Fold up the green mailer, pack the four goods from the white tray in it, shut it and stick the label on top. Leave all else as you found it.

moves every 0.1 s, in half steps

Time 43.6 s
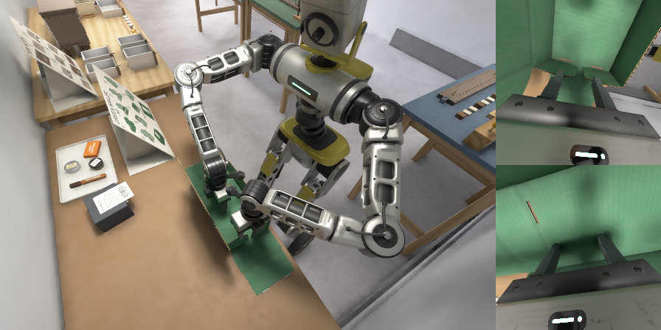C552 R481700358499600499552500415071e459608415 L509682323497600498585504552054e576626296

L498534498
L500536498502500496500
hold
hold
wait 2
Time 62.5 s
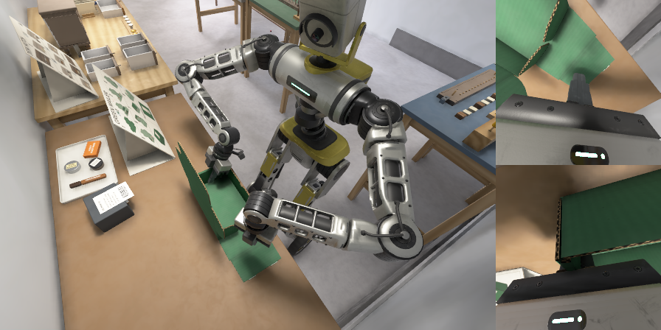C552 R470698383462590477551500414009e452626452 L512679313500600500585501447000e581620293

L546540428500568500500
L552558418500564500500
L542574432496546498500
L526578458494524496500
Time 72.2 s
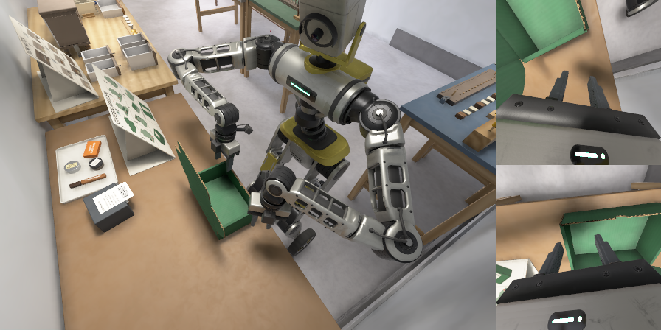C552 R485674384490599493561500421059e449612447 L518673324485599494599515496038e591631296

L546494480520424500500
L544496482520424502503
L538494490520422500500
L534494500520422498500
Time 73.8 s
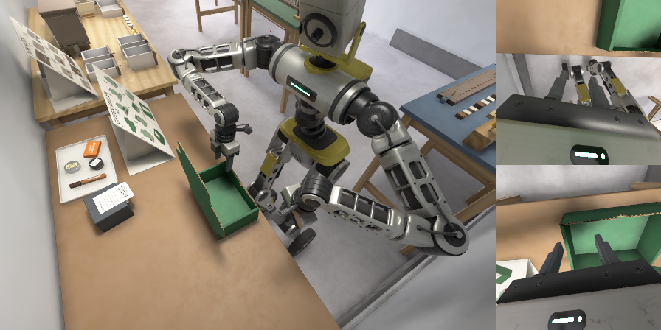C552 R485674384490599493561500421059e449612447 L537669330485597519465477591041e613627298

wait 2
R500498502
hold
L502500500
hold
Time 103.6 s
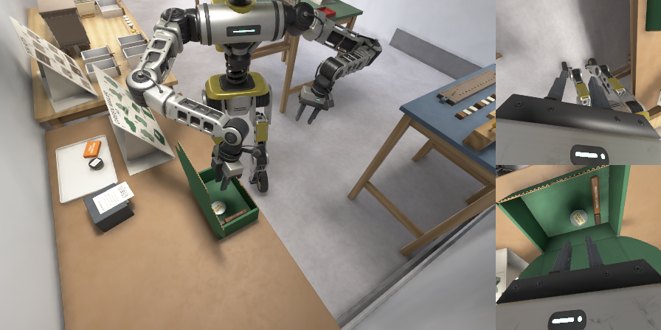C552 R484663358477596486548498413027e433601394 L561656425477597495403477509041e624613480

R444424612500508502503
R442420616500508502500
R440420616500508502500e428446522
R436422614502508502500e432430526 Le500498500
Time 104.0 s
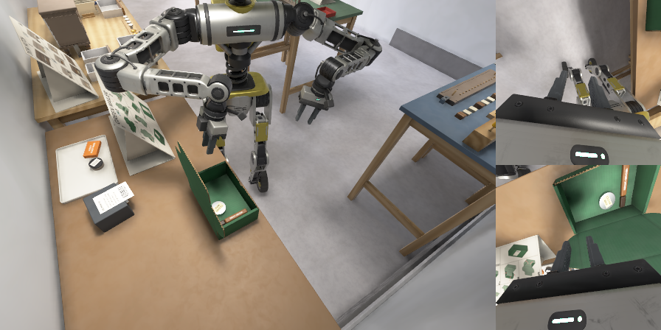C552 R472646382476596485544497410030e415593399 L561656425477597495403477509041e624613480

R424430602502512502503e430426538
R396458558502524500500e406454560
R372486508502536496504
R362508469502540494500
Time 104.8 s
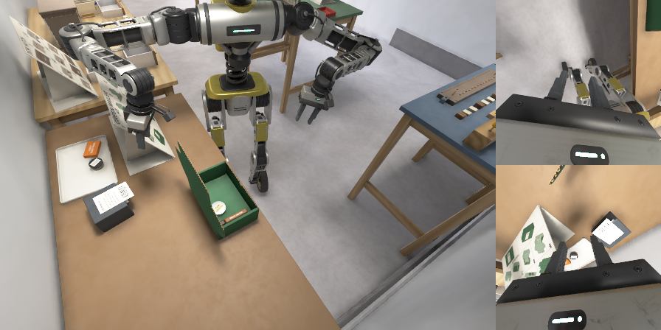C552 R419644380478598497495496400045e380588430 L561656425477597494403477509041e624613480

R362522441498540494504
R362524443498542494500
R364530455498544496505
R370546490502548498500
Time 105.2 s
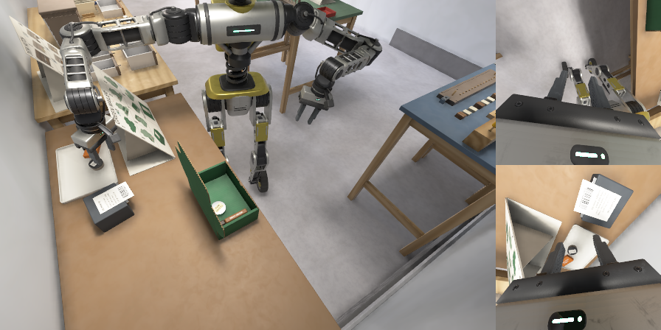C552 R390650371482598503464496407054e377589437 L561656425477597494403477509041e624613480

R378564530504554502506
R392578564508558506500
R404584584510558508505
R410584588510558508500
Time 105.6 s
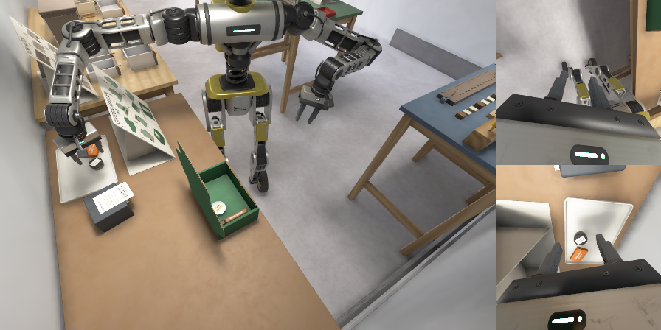C552 R368667385483597517429500430065e374591444 L561656425477597494403477509041e624613480

R414580586510556508503
R428566574508546506500
R448550556506534504500
R472526530502518504500
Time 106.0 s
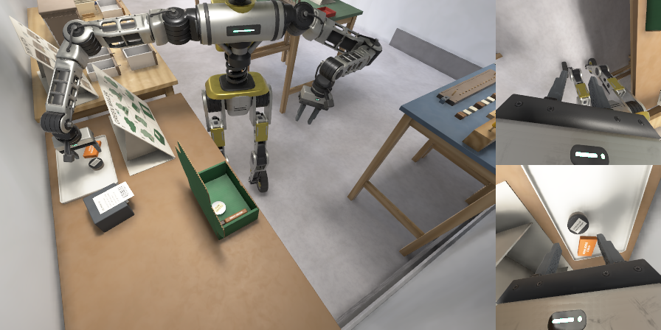C552 R355679399487595527411500454068e373592447 L561656425477597494403477509041e624613480

R490508508500506502500
hold
hold
R502500500
hold
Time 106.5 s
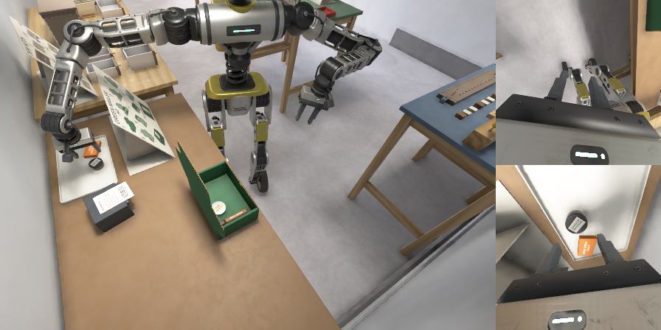C552 R353680400486595527410500457068e373592447 L561656425477597494403477509041e624613480

R500520500
R502550498
R502570496
R500570498
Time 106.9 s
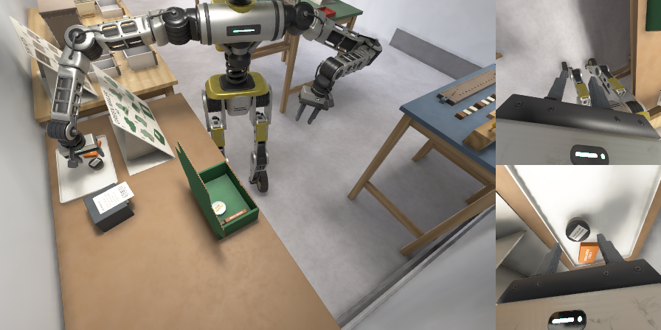C552 R354687400486595528410500456068e375595442 L561656425477597494403477509041e624613480

R500556500500500500500
R500542500
R500524498
R500510500
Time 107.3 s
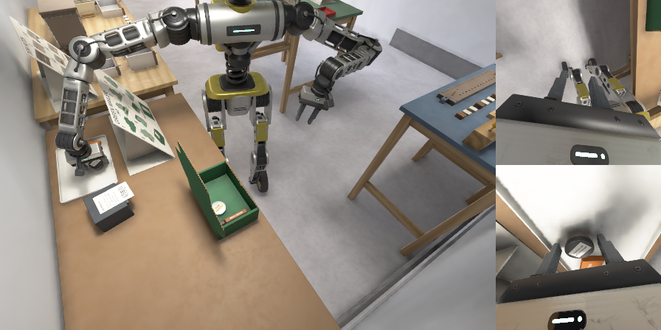C552 R354698400487595528410500456068e377599437 L561656425477597494403477509041e624613480

hold
R500500500500500500470
hold
hold
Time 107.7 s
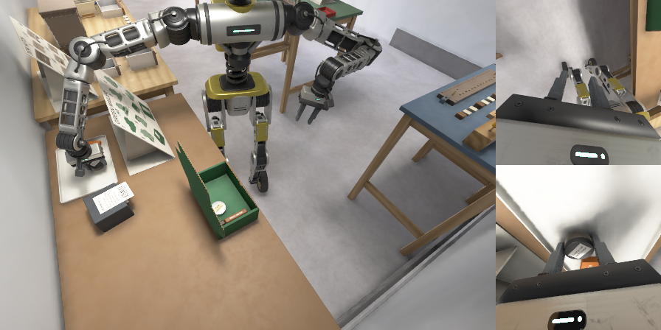C552 R354699400487595528410500457050e377600437 L561656425477597494403477509041e624613480

hold
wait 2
R508438494500498500500
R518380486500496500500
R542368464500486498500
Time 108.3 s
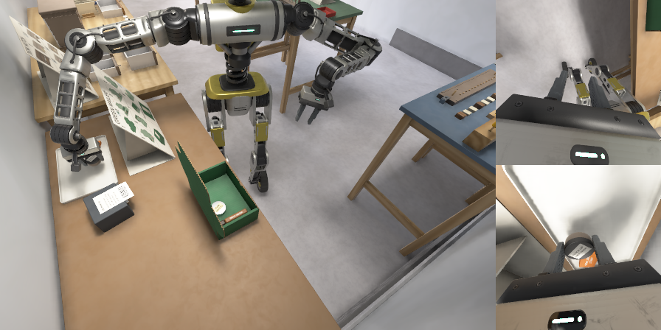C552 R355690398486595527410500455050e375594443 L561656425477597495403477509041e624613480

R566386442502476498500
R580396428502472498500
R586400428500470498500
R594404436500468498500
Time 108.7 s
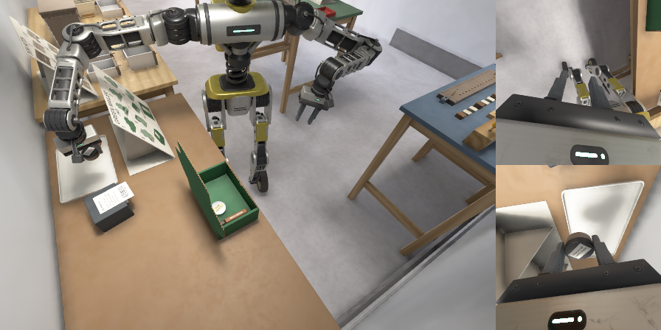C552 R371663384483596524421501439050e375592441 L561656425477597495403477509041e624613480

R604410446500466498500
R618430474500462498500
R632448504498456498500e508488478
R638462525496454498500e508488482
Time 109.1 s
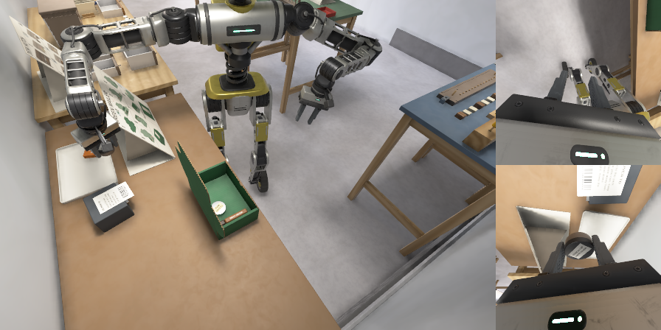C552 R396648378477596517442501419050e378590434 L561656425477597495403477509041e624612480

R640468531496454498500e514492472
R642472535496454498500e524496456
R644472535496454496500e536494446
R642472535496454496500e548488436
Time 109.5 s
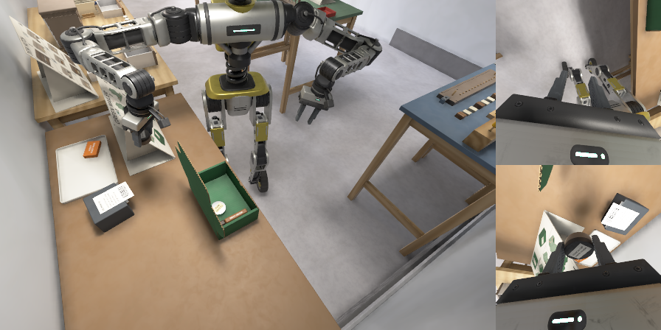C552 R426641384474597504473497404050e383589426 L561656425477597495403477509041e624612480

R644474533498454498500
R646486523498454498500
R644504507498452498500e598484416
R626540474500458502500e602488426
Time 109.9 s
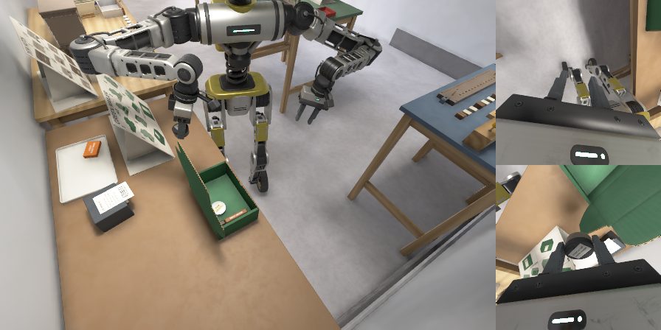C552 R457638388475597494508495400050e400586408 L561656425477597495403477509041e624613480

R606572444500464504500
R592594428502468504500
R586598424502470504500
R584598422500470504500
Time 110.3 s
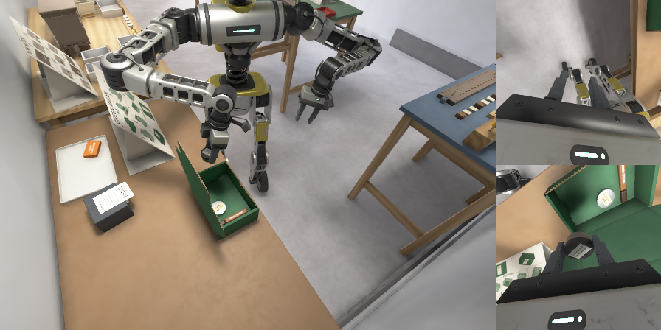C552 R475653376474596490529498404050e423592396 L561656425477597495403477509041e624613480

R582596422500470504500
R570586432500472502500
R554566448500478502500
R530538470
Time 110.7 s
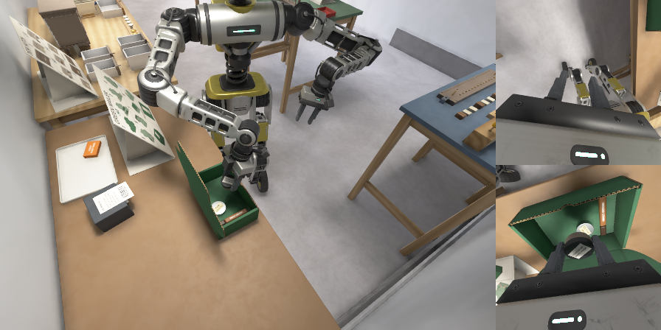C552 R493673360473595485550500413050e443601394 L561656425477597494403477509041e624613480

R510514488498496500500
hold
hold
hold
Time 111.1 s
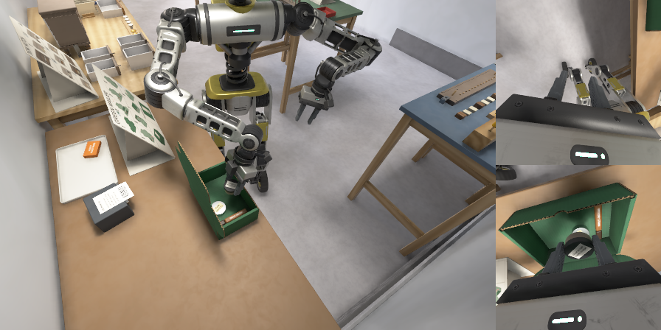C552 R494674359474595484551500414050e444602394 L561656425477597494403477509041e624613480

hold
R496544498
R496586498
R498600500
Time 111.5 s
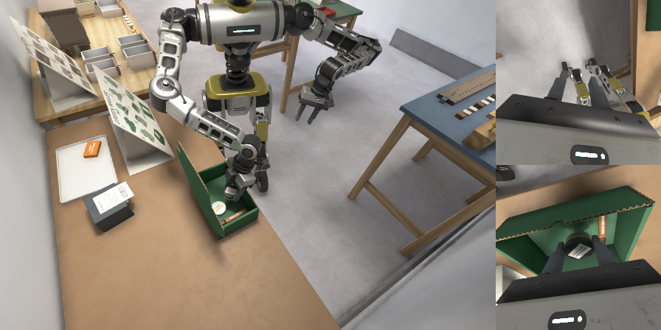C552 R493686359473595484551500414050e446606395 L561656425477597495403477509041e624613480

R500586500
R500564500
R500542500500500500510
R500522500500500500509
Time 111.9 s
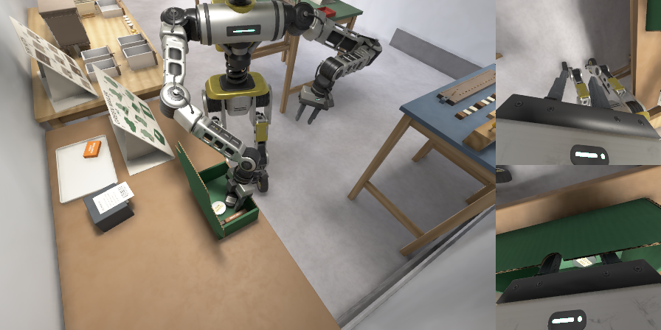C552 R493699359473595484551500414060e450614397 L561656425477597494403477509041e624613480

hold
hold
hold
hold
R500456500
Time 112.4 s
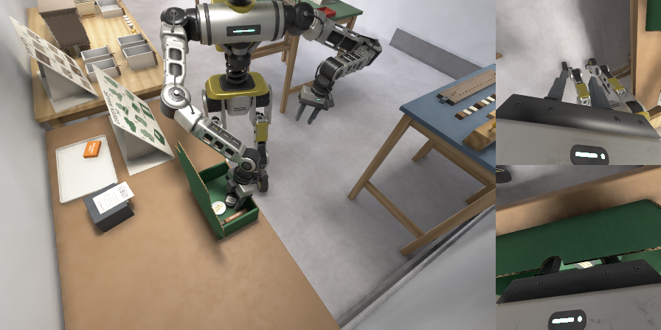C552 R493698359473595484551500414059e451615397 L561656425477597495403477509041e624613480

R498410502
R492376508500502498500
R480368524
R456378552502506500500
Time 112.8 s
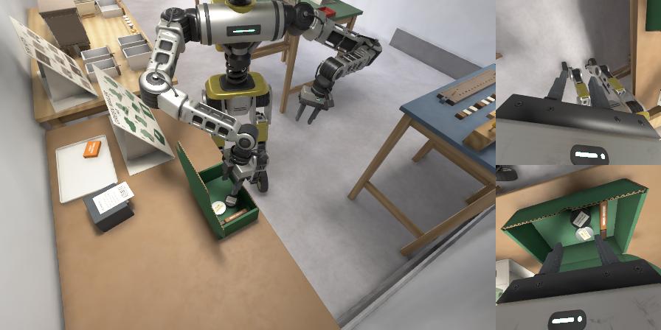C552 R490672362474595484550499414059e441602394 L561656425477597495403477509041e624613480

R432396578502510502500
R420404590502510500500
R418408594504510500500
R418408594504510500500
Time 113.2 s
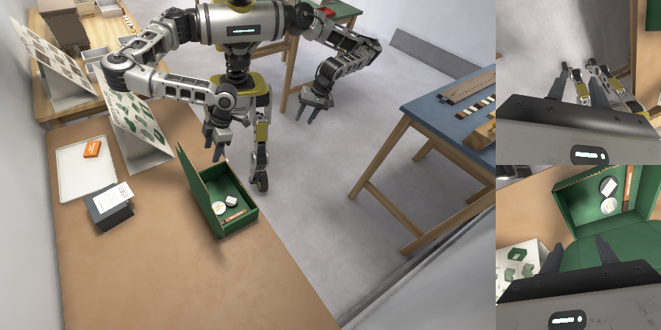C552 R474652382474596487544500410059e420591397 L561656425476597495403477509041e624613480

R416410590504512502500e414452538
R404414578502516502500e408448552
R392424556502524502503e402450568
R380454506502542502500e404476576
